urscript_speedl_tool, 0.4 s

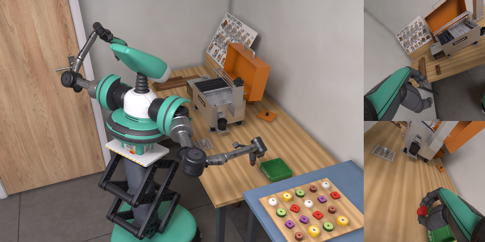R 310 1184 1291, 0 100 1, 20 -1 98, 19, tips 15 31 124, 24 65 125, 6 64 125, -10 41 57, -21 40 52. L -381 863 1867, 0 100 0, -83 0 -57, 35, tips 15 -22 124, 24 -72 126, 6 -72 125, -10 -41 66, -22 -39 60. Base. Camera 1265, -2 58 81, 100 4 0

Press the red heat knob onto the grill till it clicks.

speedl(in_tool([0.003, 0.002, -0.232, 0.00, 0.00, 0.00]), a=5) # right
rq_move(246) # right
set_thumb([0.004, 0.023, -0.018]) # right
set_index([-0.003, -0.013, -0.004]) # right
set_middle([0.000, -0.011, -0.007]) # right
set_ring([-0.002, 0.004, -0.002]) # right
set_little([-0.001, 0.002, -0.002]) # right
speedl(in_tool([0.000, 0.000, 0.000, 0.00, 0.00, 0.00]), a=5) # left
rq_move(161) # left
set_thumb([0.000, 0.000, 0.000]) # left
set_index([0.000, 0.000, 0.000]) # left
set_middle([0.000, 0.000, 0.000]) # left
set_ring([0.000, 0.000, 0.000]) # left
set_little([0.000, 0.000, 0.000]) # left
set_base([0.000, 0.000, 0.000])
